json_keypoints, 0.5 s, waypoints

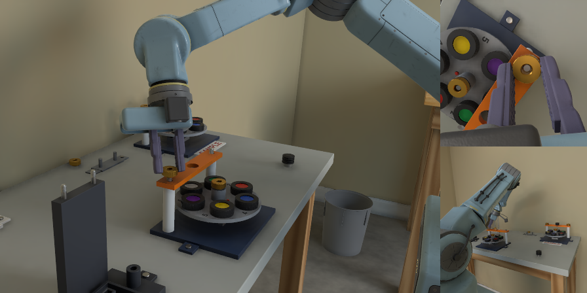R 547 311 118, -33 34 -88, 70 71 1, 22. Base. Camera 224 867 367, 39 -86 -32, -90 -43 5
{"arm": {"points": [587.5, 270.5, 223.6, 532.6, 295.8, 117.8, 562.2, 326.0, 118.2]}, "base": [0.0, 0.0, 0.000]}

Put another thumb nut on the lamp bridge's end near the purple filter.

{"arm": {"points": [581.0, 266.5, 219.3, 534.0, 302.2, 113.5, 559.9, 322.1, 113.8]}, "base": [-0.1, 0.0, 0.000]}
